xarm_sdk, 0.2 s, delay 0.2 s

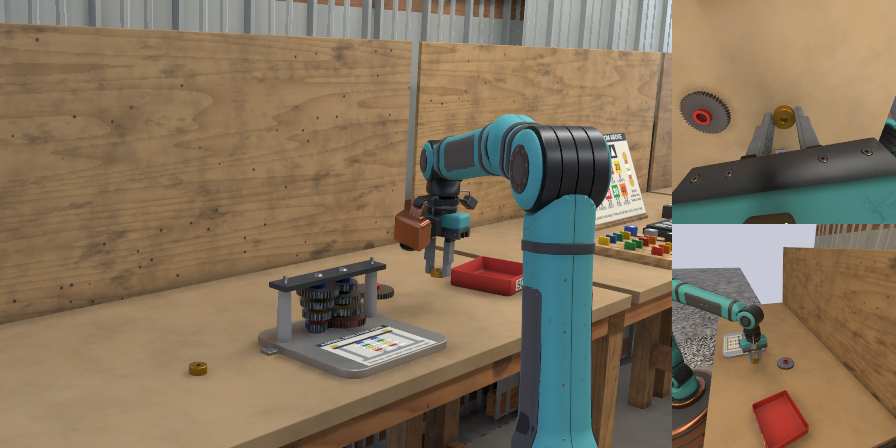R 547 -381 86, 0 0 -100, -100 -9 0, 29. Camera -459 1051 525, 66 -73 -20, -74 -67 3
arm.set_servo_cartesian([547.1, -380.9, 86.4, -180.0, 0.1, -84.8])
arm.set_gripper_position(223)

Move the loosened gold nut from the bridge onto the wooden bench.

arm.set_servo_cartesian([546.4, -385.5, 22.4, -180.0, 0.1, -92.2])
arm.set_gripper_position(0)
